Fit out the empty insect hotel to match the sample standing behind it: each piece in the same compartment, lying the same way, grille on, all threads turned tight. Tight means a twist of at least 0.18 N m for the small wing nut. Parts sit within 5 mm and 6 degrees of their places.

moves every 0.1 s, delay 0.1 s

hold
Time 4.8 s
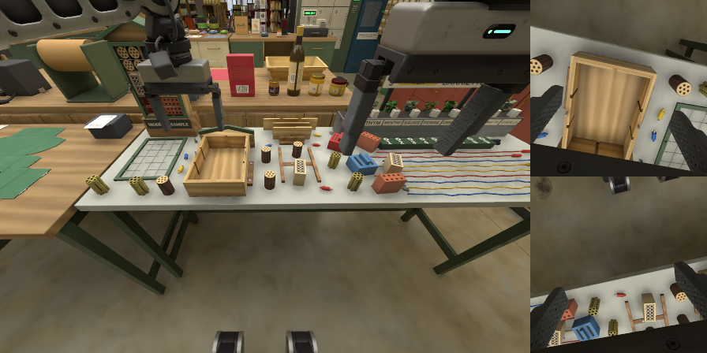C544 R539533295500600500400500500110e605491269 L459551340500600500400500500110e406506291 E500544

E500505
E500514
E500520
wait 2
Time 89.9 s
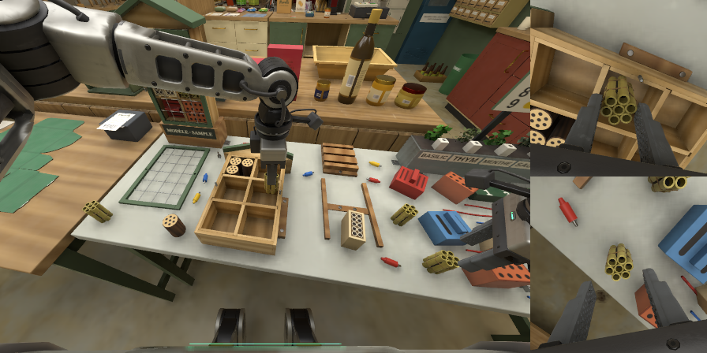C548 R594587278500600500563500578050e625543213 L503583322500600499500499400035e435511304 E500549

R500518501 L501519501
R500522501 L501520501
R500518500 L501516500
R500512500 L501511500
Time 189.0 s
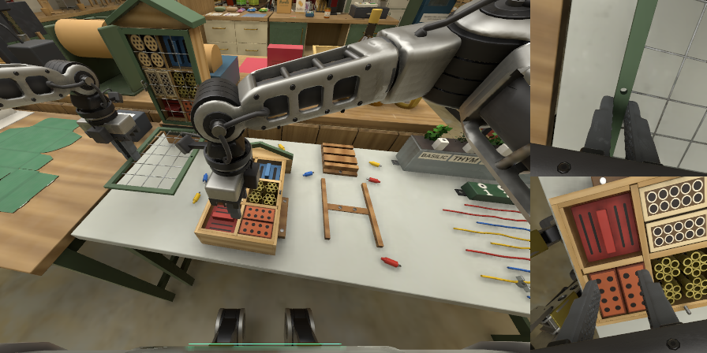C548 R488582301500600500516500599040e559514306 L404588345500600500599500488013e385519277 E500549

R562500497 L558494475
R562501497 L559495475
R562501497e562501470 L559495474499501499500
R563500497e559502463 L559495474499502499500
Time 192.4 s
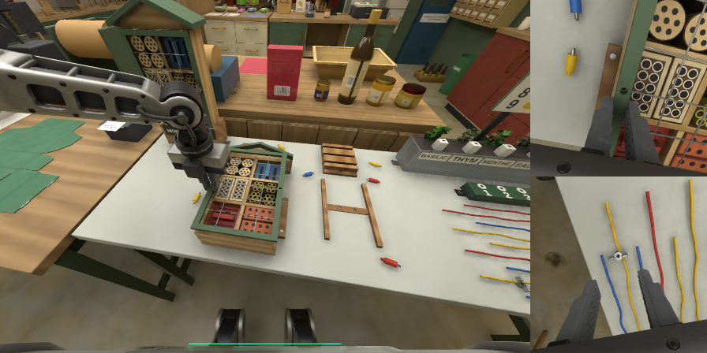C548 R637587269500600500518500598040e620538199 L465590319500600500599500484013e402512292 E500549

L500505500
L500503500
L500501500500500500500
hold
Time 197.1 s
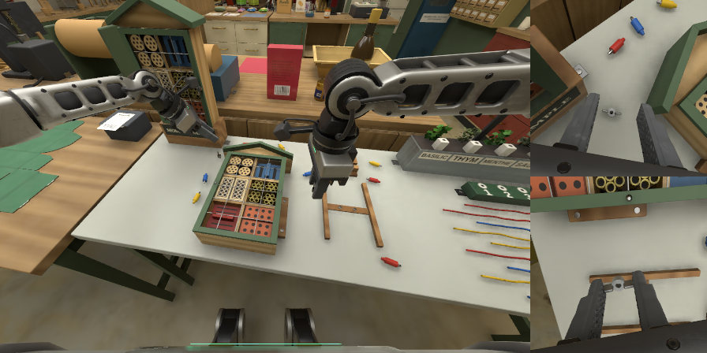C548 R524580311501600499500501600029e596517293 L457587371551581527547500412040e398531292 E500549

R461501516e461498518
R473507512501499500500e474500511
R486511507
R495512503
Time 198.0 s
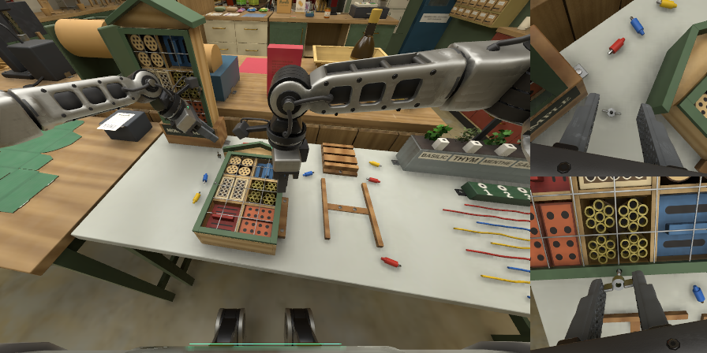C548 R508584317500600500498500600029e578518303 L457587371551581527547500412040e398531292 E500549

hold
R501501500
R502503500
R502505500
R501506500
R500506500
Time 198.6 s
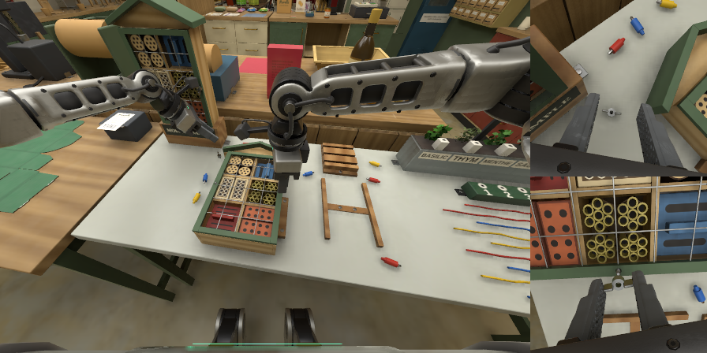C548 R509585317500600500498500600029e579519303 L457587371551581527547500412040e398531292 E500549

R500506500
R500506500
R500505500
R500505500
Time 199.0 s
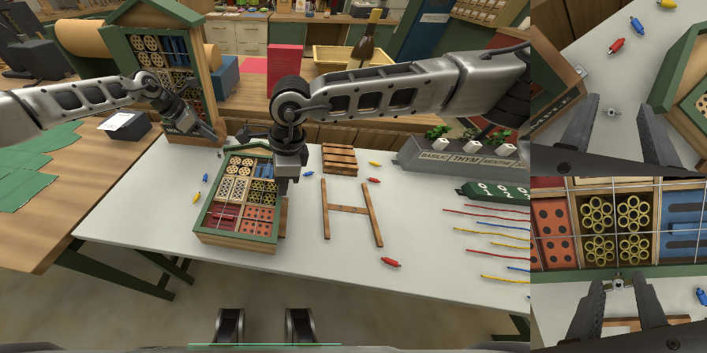C548 R509588317500600500498500600029e578520303 L457587371551581527547500412040e398531292 E500549

R500506500
R500506500
R500504500
R500500500
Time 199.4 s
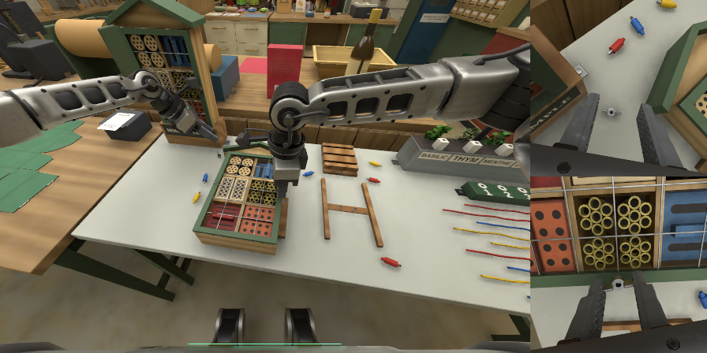C548 R509589317500600500498500600029e578521303 L457587371551581527547500412040e398531292 E500549

hold
hold
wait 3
R501500500500522500500
R501500500500543500500
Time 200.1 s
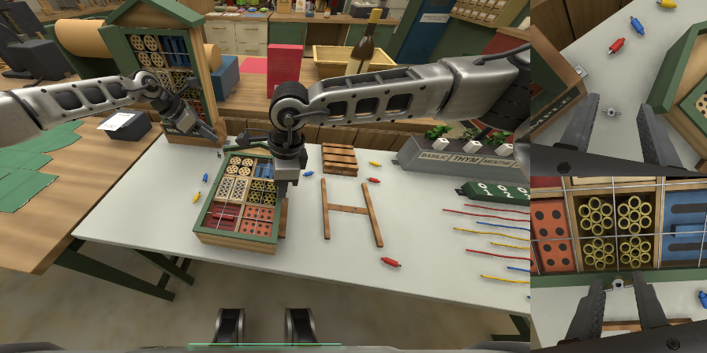C548 R509589317500600500498500600029e578521303 L457587371551581527547500412040e398531292 E500549

R501500500500552500500
R501500500500553500500
R501500500500553500500
R501500500500552500500e498496500
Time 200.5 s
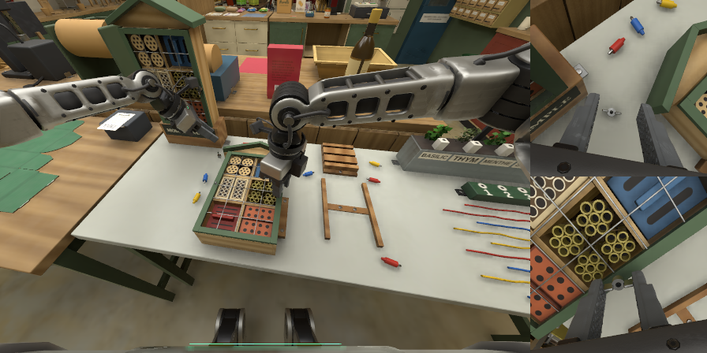C548 R509589317500600500563500577029e578521303 L457587371551581527547500412040e398531292 E500549

R501501500500552500500
R501501500500549500511
R501501500500531500500
R501500500500511500500
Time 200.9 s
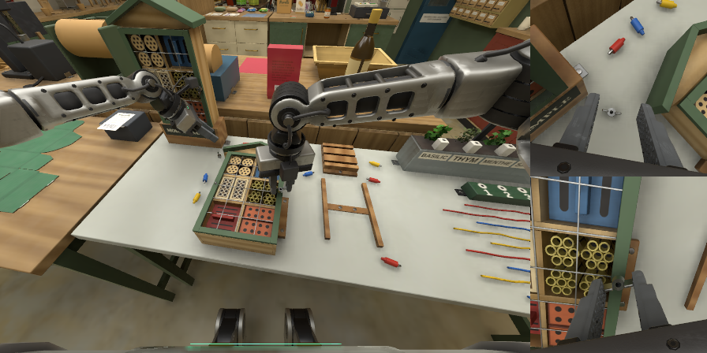C548 R509590317500600500599500512034e578520303 L457587371551581527547500412040e398531292 E500549

hold
R499499500500500500500
R499500500
hold
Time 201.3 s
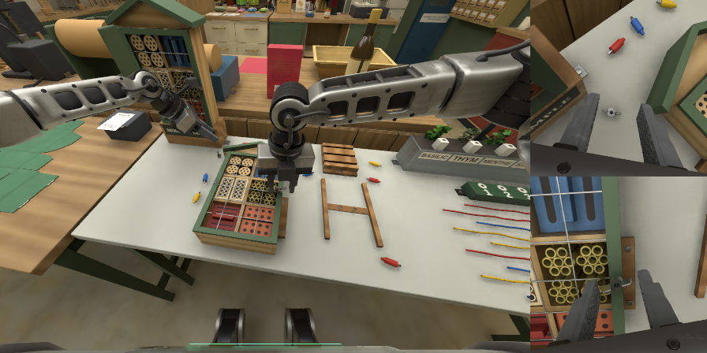C548 R509590317500600500600500502040e578520303 L457587371551581527547500412040e398531292 E500549

hold
R507497514500497500500
R514494526500493500500
R519495518500492500500
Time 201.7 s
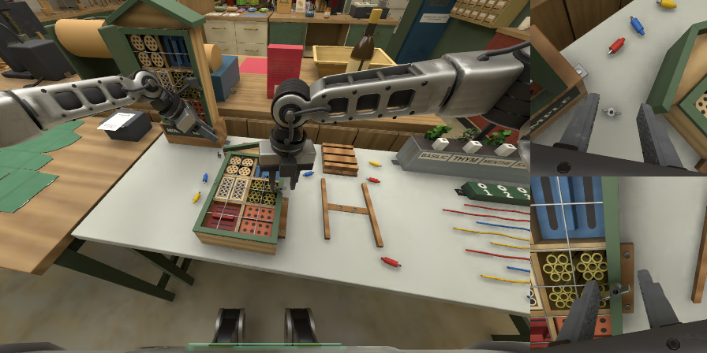C548 R510589321499600500600501505042e579520303 L457587371551581527547500412040e398531292 E500549

R525498500500493499500
R519500485500493500500
R511500478500492500500e516494492
R500500477500492500500
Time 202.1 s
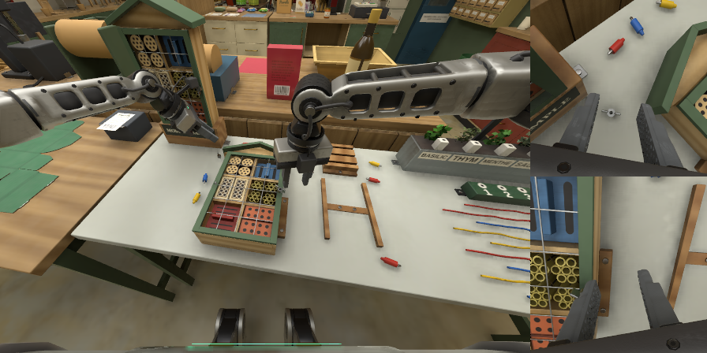C548 R518588319500600500599500516040e586520300 L457587371551581527547500412040e398531292 E500549

R491500480500493500500
R482501492500493500500
R479501505499492500500
R482500517499492500500
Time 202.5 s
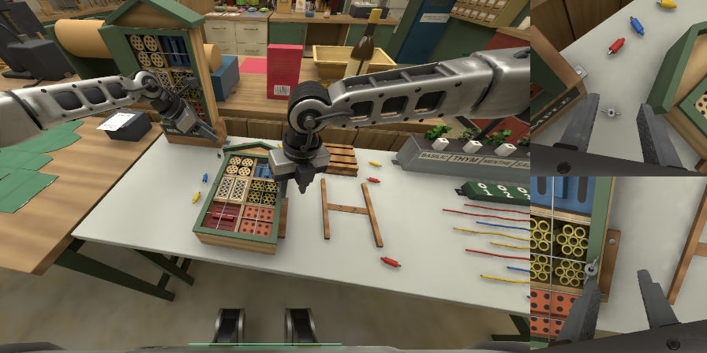C548 R514588314500600500596500527040e584518300 L457587371551581527547500412040e398531292 E500549

R489500526500493500500
R500500527501493500500
R511500519500493500500
R519500506500493500500
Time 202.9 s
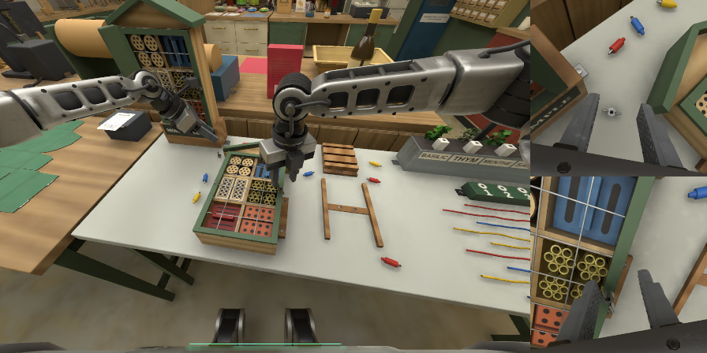C548 R511588323500600500592500538041e579520303 L457587371551581527547500412040e398531292 E500549

R522500494500493500500
R517500483500492500500
R508500476500492499500
R495500478500492499500
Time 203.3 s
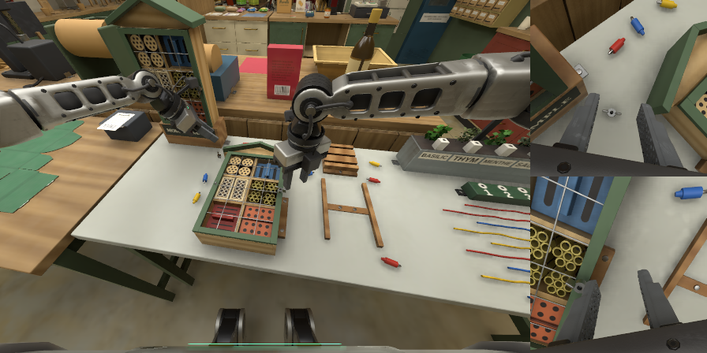C548 R518588320500600500588500548040e586520300 L457587371551581527547500412040e398531291 E500549

R484500488500493500500
R478501501499493500500
R477501512499492500500
R484500522500492500500
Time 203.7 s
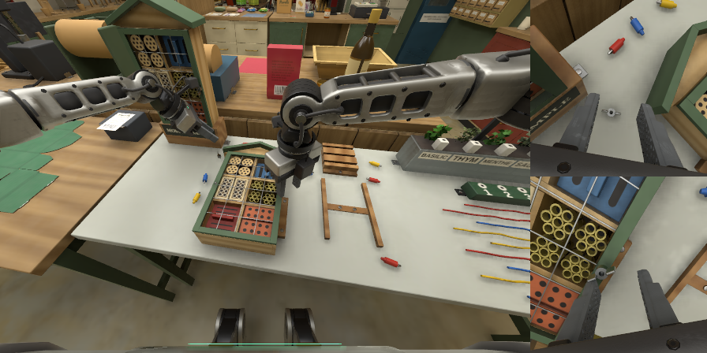C548 R512588317501600500582499557040e582520301 L457587371551581527547500412040e398531292 E500549

R493500527501493501500
R507500520500493501500
R517500510500493501500
R522500498501493500500
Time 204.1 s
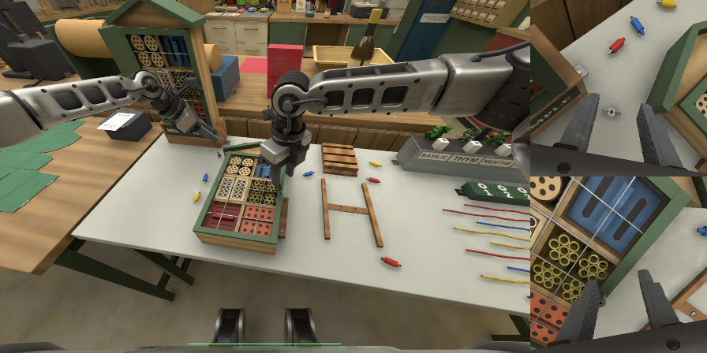C548 R511588325500600499575500567041e578521303 L457587371551581527547500412040e398531292 E500549

R521500486500493499500
R512500479500492499500e515495493
R500500478500492500500e505494497
R486500486500492500500
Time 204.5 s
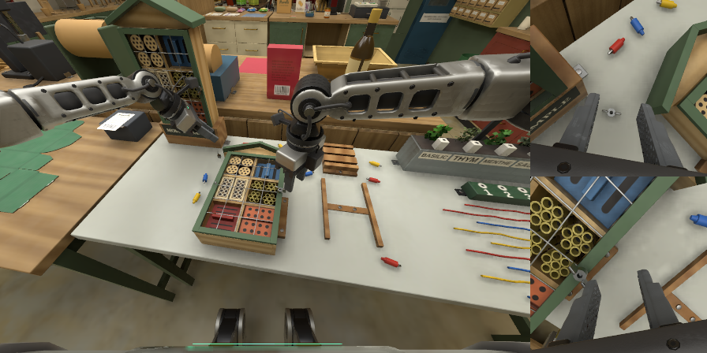C548 R517588320500600500567500574040e585520300 L457587371551581527547500412040e398531292 E500549

R477500495499493499500
R475501507499493500500
R478500518500492500500
R489500523501492500500
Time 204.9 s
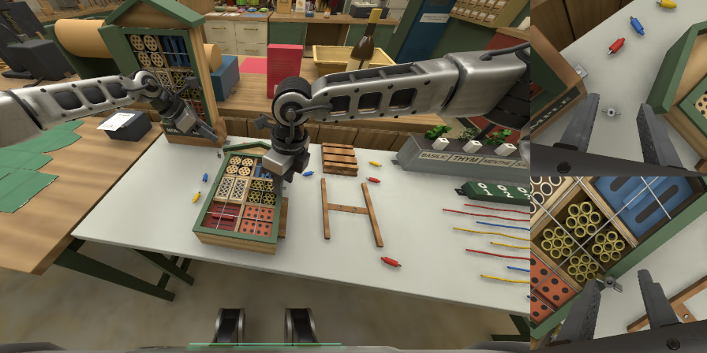C548 R509588320500600500558500581040e579520303 L457587371551581527547500412040e398531292 E500549

R502500521500493501500
R515500513500493501500
R523500504501493500500
R523500491501493500500
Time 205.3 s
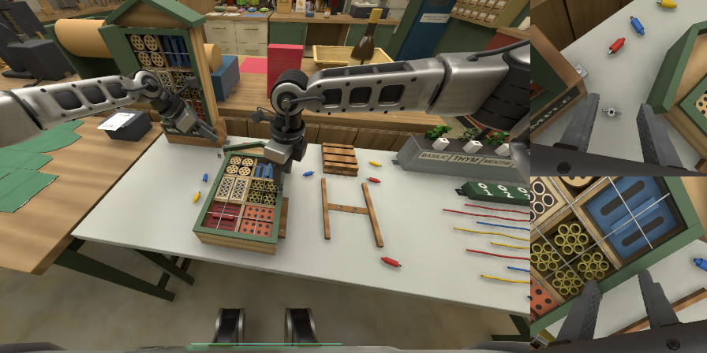C548 R511588327500600500548500587040e577521303 L457587371551581527547500412040e398531292 E500549

R518500482500493500500
R503500480500492500500
R489501483499492499500
R478501491499492499500
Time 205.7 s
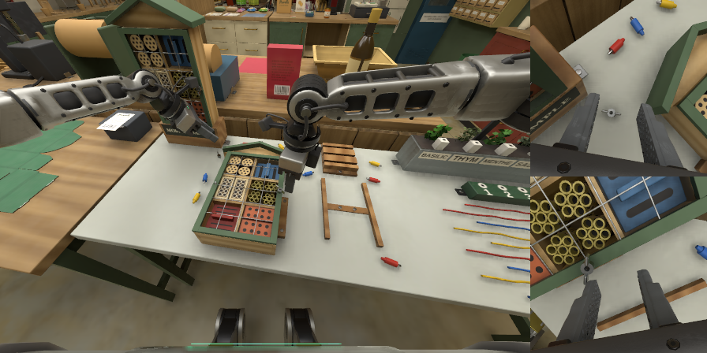C548 R515588320500600501539499592040e584521300 L457587371551581527547500412040e398531292 E500549

R472500500499492500500
R475500512500493501500
R483500519500493500500
R499500520500493500500
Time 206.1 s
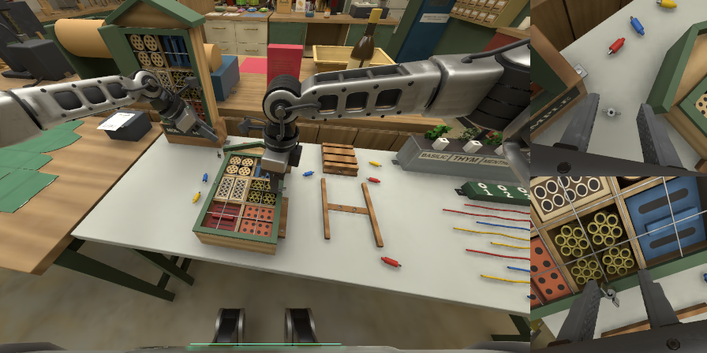C548 R506588322500600500528500596040e576521304 L457587371551581527547500412040e398531292 E500549

R512500517500493500500
R523500508501493500500
R526500497500493500500
R520500487500493500500
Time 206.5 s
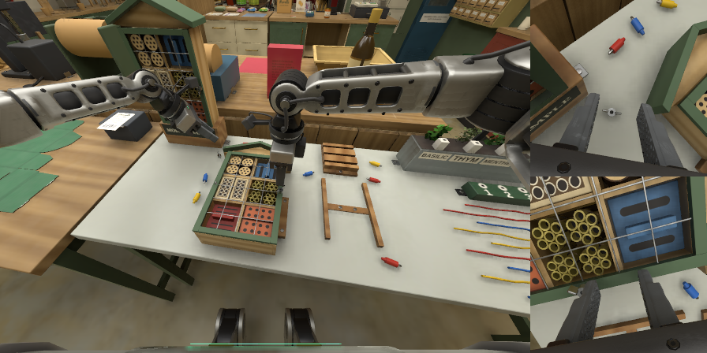C548 R511588327500600500517500598040e577522303 L457587371551581527547500412040e398531291 E500549

R508500481500492500500
R492500481500492500500
R480500485500492500500e486495505
R474500496499492500500
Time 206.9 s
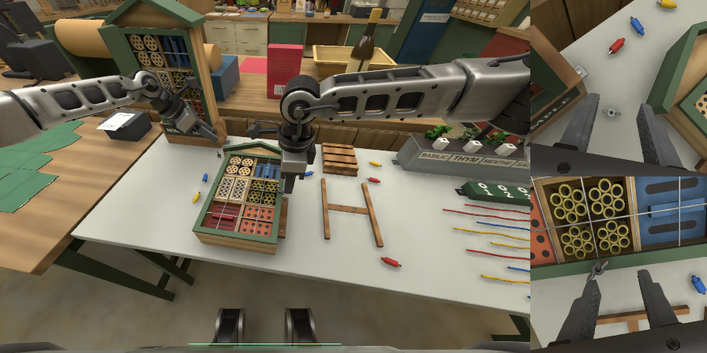C548 R512588320500600501506499600040e582522302 L457587371551581527547500412040e398531292 E500549

R475500504499493500500
R490500501
R506500494
R512500491
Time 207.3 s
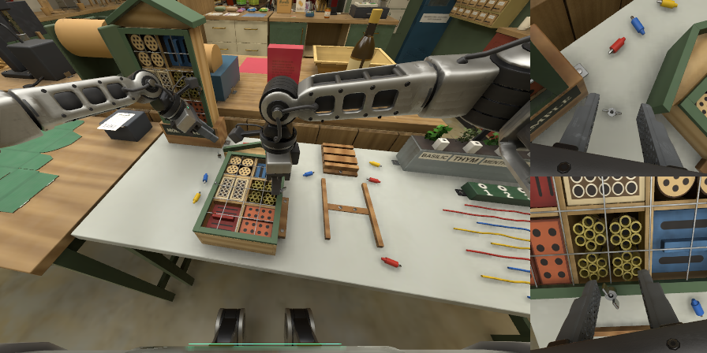C548 R506589319500600500498500600040e575521304 L457587371551581527547500412040e398531292 E500549

R509500493
R504500496
hold
hold
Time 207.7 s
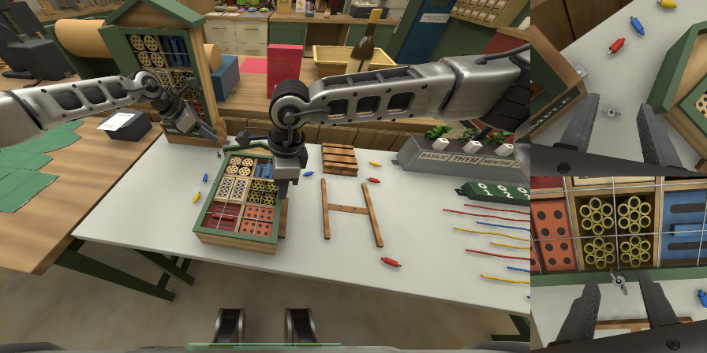C548 R509589317500600500498500600040e578521303 L457587371551581527547500412040e398531292 E500549

hold
R500500500500500500460
hold
hold
hold
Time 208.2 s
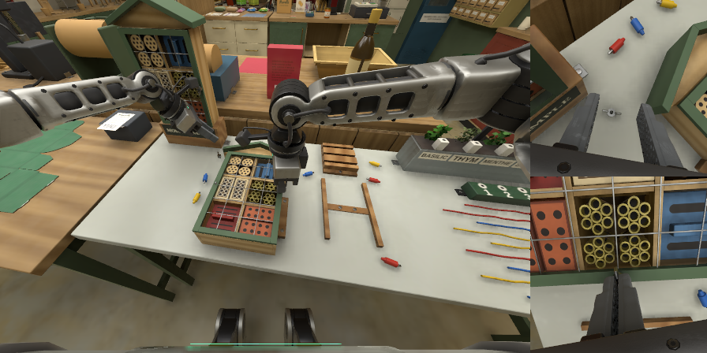C548 R509589317500600500498500600003e578521303 L457587371551581527547500412040e398531292 E500549

R500500500500511500500
R500500500500533500500
R500500500500548500500
R500500500500552500500
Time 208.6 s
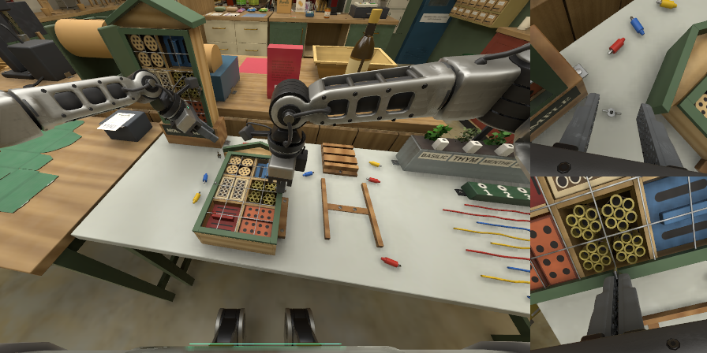C548 R509589317500600500530500595003e578521303 L457587371551581527547500412040e398531292 E500549

R500500500500553500500
R500500500500554500500e498496500
R500500500500554500500
R500500500500553500500
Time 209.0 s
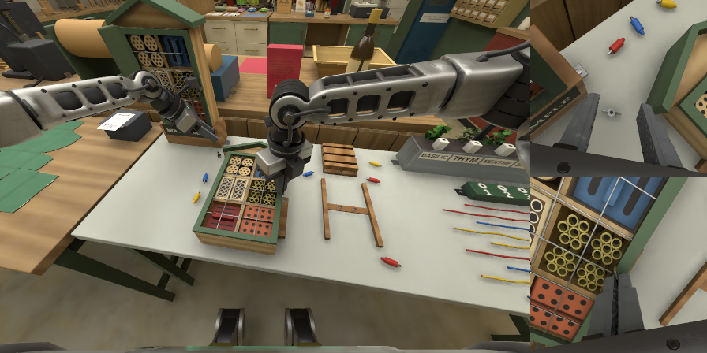C548 R509588317500600500589500546003e578520303 L457587371551581527547500412040e398531292 E500549

R500500500500553500500
R501500500500554500500
R501500500500554500500e497495500
R501500500500554499500
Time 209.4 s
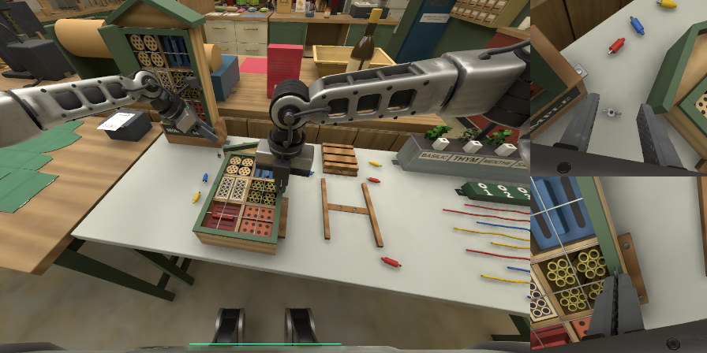C548 R509588317499600500595501469003e578519303 L457587371551581527547500412040e398531292 E500549

R501500500500548499500
R501500500500538500500
R501500500500525500500
hold
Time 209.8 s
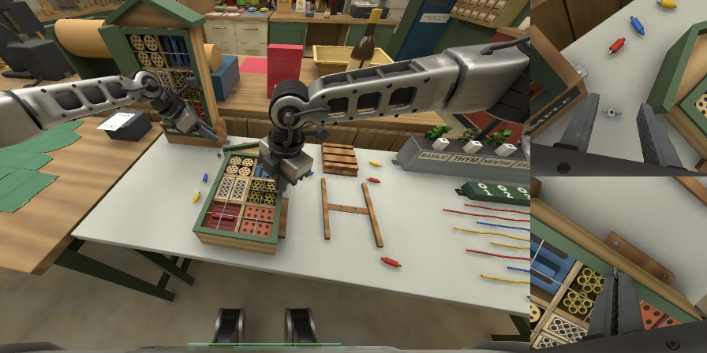C548 R508589317500600500559500419003e578518303 L457587371551581527547500412040e398531292 E500549

hold
hold
R501500500500502500522
hold
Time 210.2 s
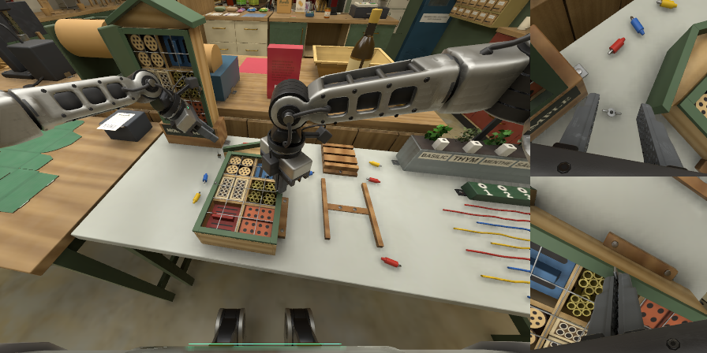C548 R508589317500600500555500417004e578518303 L457587371551581527547500412040e398531292 E500549

hold
hold
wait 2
L500506500500501500500
L500514500
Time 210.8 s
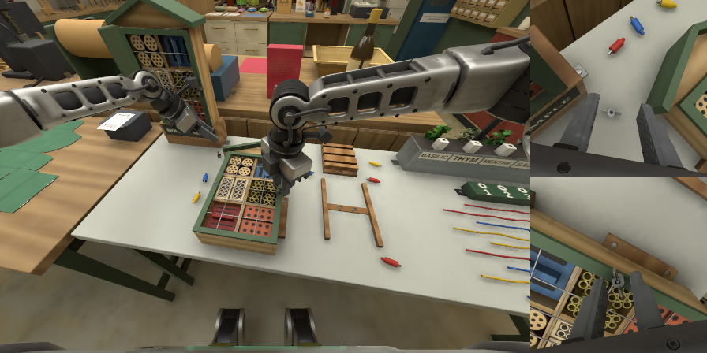C548 R509589317500600500554500416025e578518303 L457587371551581527547500412040e398531292 E500549

L500525500500502500500
L499533500500503500500
L500536500
L500532501
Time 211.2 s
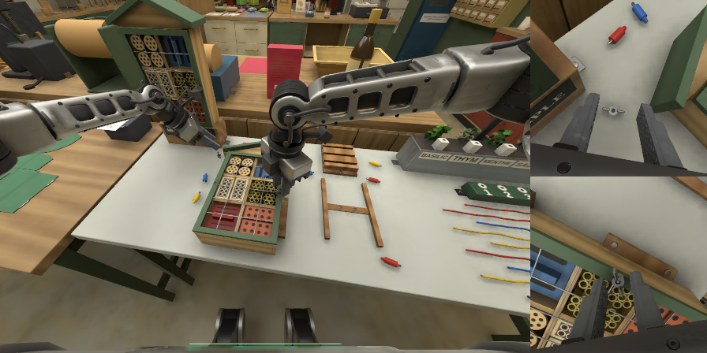C548 R509589317500600500554500416025e578518303 L457597371552581526544500410040e400537292 E500549

L500523500
L500515500
L500507500
hold
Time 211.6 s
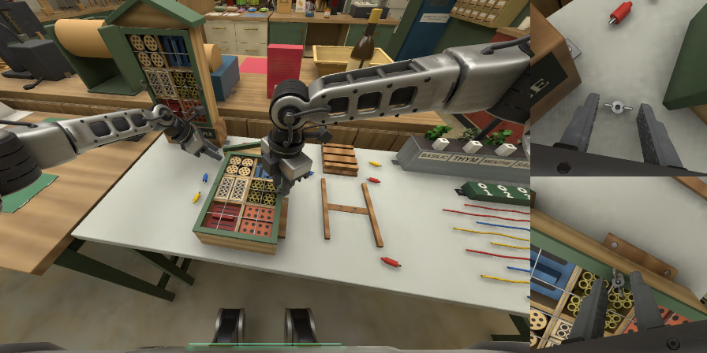C548 R509589317500600500554500416025e578518303 L457608371552581525543500410040e402542293 E500549

hold
L499500500500500500480
hold
L500500500
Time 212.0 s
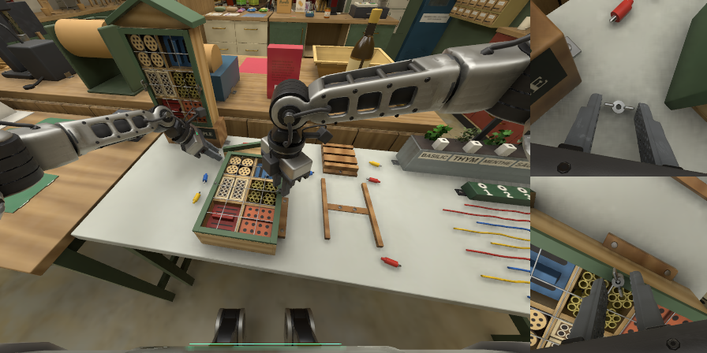C548 R509589317500600500554500416025e578518303 L457608371552581525543500410029e402543293 E500549

hold
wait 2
R500493500 L500496498
R501485500 L499492494
R505474499 L497488484
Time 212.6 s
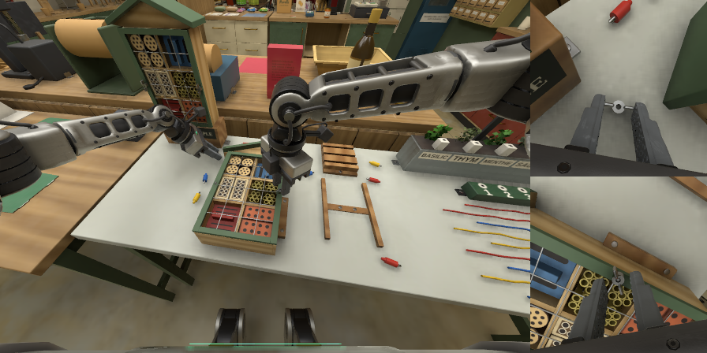C548 R509587317500600500554500416025e578517302 L456607370552581525544500410029e402542293 E500549

R512468498 L496487474
R530475495 L498485466
R548487492e545493476 L501482462500499500500
R560496490e551500469 L506477460500496500500
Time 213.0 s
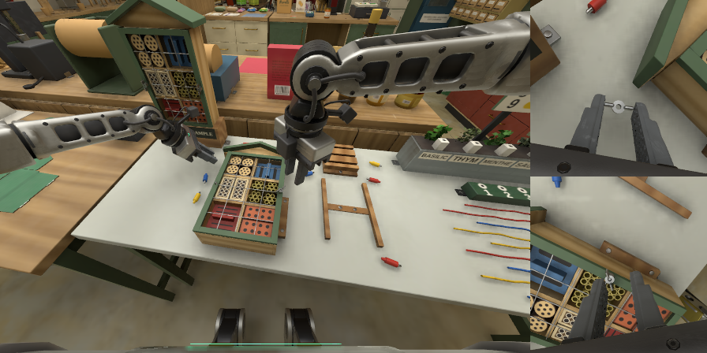C548 R518576315500600500554501416025e585512299 L456601359552581526544501410029e393538286 E500549

R563499490e551504463 L510472458499493500500
R563500490 L514470456499491500500
R564500490 L516469455499491500500e486480480
R564500490 L515471458499491500500e489483483
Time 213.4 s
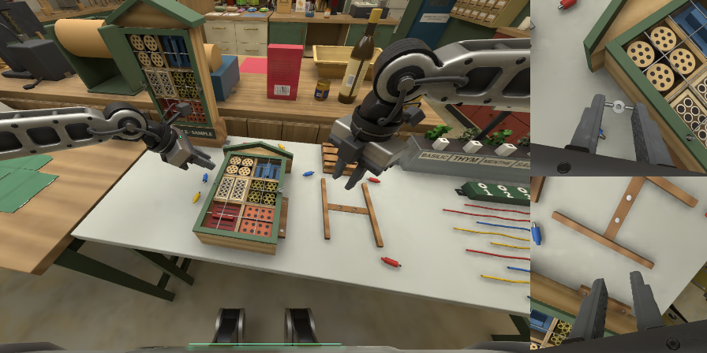C548 R545575311499600500554501416025e608513282 L460589340549581532554501416029e383529276 E500549

R563500490 L514474463500492500500e491488486
R556501491 L511485471500494500500
R548501492 L508495480499496500500
R535500495 L504505489499498500500
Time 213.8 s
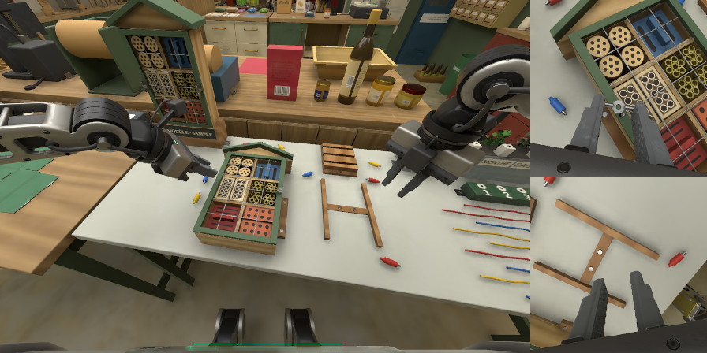C548 R570576307499600500554501416025e623520260 L465581326545581537562501422029e379524270 E500549

R522500498 L501509496
R510500500 L500507499
hold
hold
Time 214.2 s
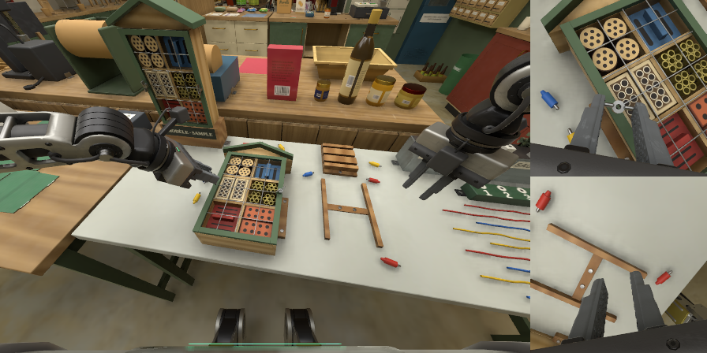C548 R578576306499600500554501416025e626523251 L466583324545581537563501423029e379525270 E500549

hold
L500502500
L500504501
L500505501
L500505500
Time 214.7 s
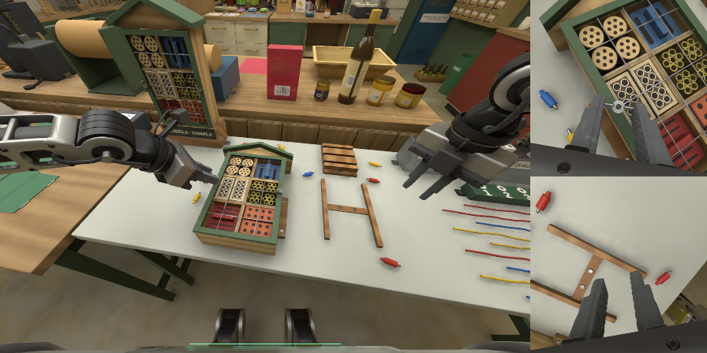C548 R578576306500600500554500416025e626523252 L466584324545582537563500423029e379526270 E500549

L500506500
L500506500
L500506500
L500506500
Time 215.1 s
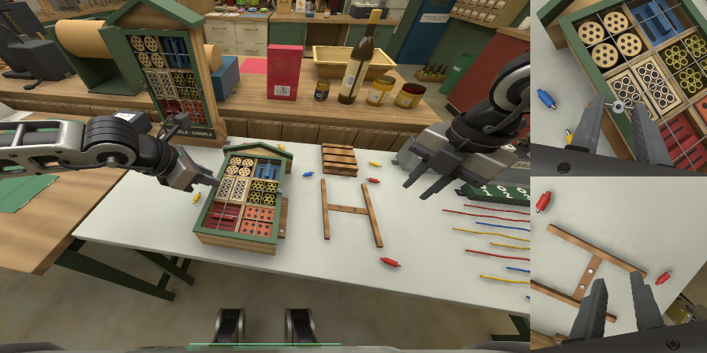C548 R578576306500600500554500416025e626523252 L466587324545581537563500423029e379527270 E500549

L500506500
L500505500
L500505500
hold
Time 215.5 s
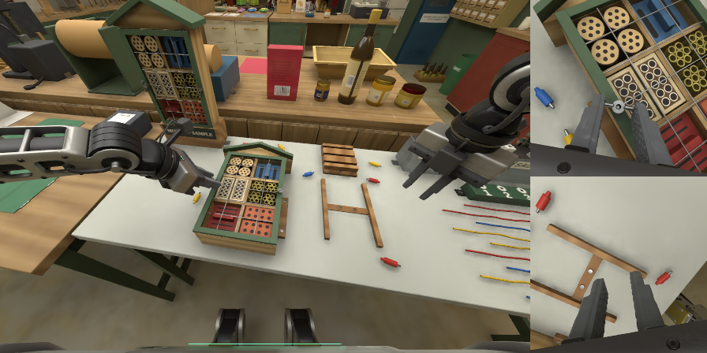C548 R578575306500600500554500416025e626523252 L466589324545581537563500423029e379528271 E500549

L500500500
hold
L500500500500500500500
hold
hold
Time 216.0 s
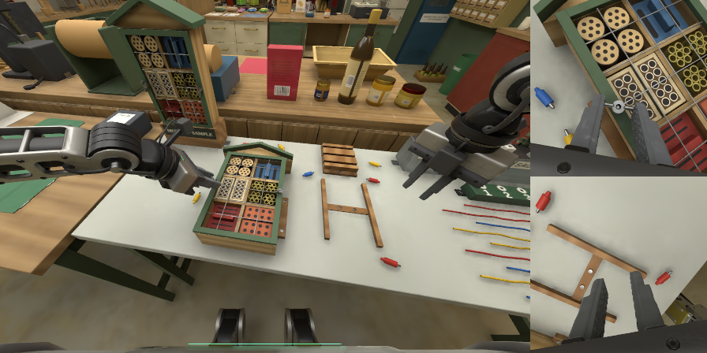C548 R578576306500600500554500416025e626523252 L466589324545581537563500423029e379528271 E500549

hold
L500500500500512500500
L500500500500525500500
L500501500500529500500
L500501500500529500500
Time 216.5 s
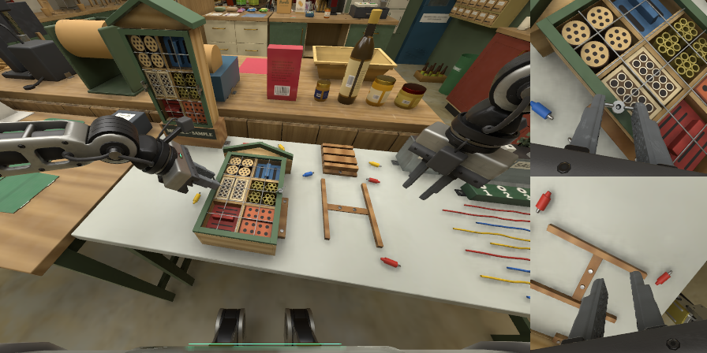C548 R578576306500600500554500416025e626523252 L466589324552581525543500410029e379527270 E500549

L500501500500530500500
L500501500500530500500
L500501500500530501500
L500501500500530501500
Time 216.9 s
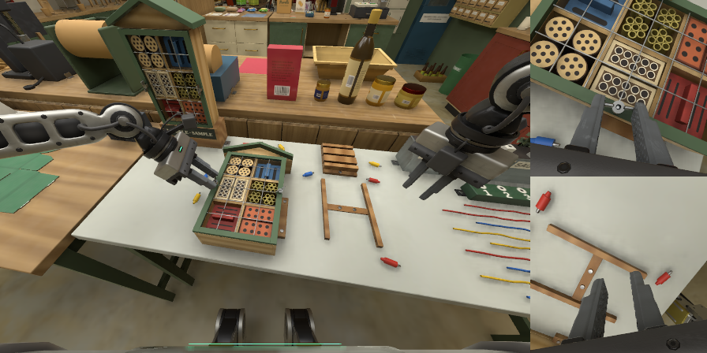C548 R578576306500600500554500416025e626523252 L466589324558581500500500400029e382529274 E500549

L500501500501530500500
L500501500501530500500
L500501500500530500500e521501522
L500501500501530500500
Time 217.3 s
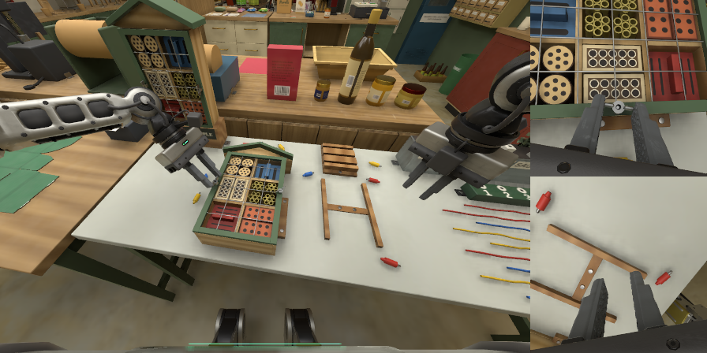C548 R578576306500600500554500416025e626523252 L466589324553581475457500410029e389532283 E500549

L500501500501530501500
L500501500500528500511
L500501500500517500500
hold
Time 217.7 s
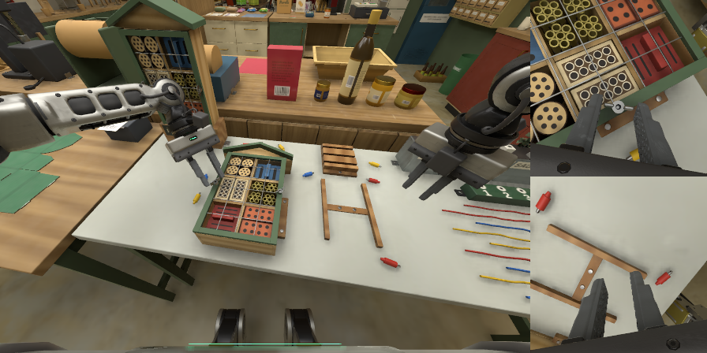C548 R578576306500600500554500416025e626523252 L466589324538581455424500435040e399532293 E500549

L500500500
L500500500502500501500
L500500500507500505500
L500501500513500510500
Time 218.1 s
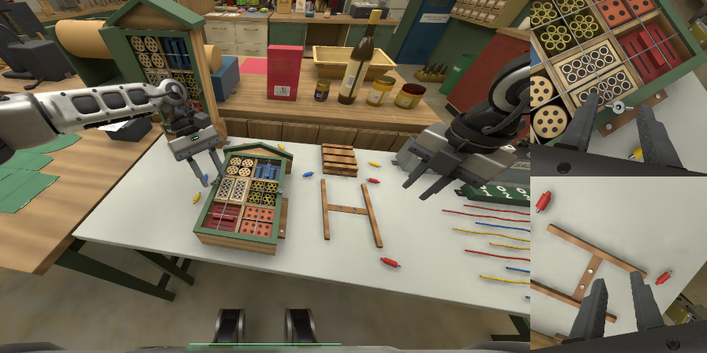C548 R578576306500600500554500416025e626523252 L466589324535583456422500437040e401532293 E500549

L501501500516500513500
L501501500516499513500
L500500500516499513500e500481499
L500500500516500513500
